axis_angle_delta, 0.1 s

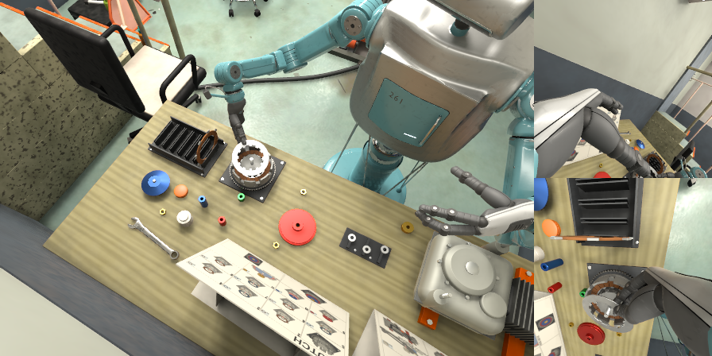R 473 -365 113, 49 83 -24, -12 -21 -97, 0, tips 15 41 124, 24 52 125, 6 52 125. L 481 153 464, -8 -96 -26, -99 10 -7, 96, tips 15 12 123, 21 -106 124, 4 -106 125. Base. Camera 855 53 977, -34 -28 -90, -63 78 -1

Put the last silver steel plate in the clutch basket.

right position: 0.1 0.4 -0.8; rotation: 0.03 1.00 0.00 1.1; thumb: 0.6 3.7 -2.3; index: -0.6 -2.1 -1.1; middle: -0.1 -1.8 -1.1
left position: 0.0 0.0 0.0
base: 0.0 0.0 0.0
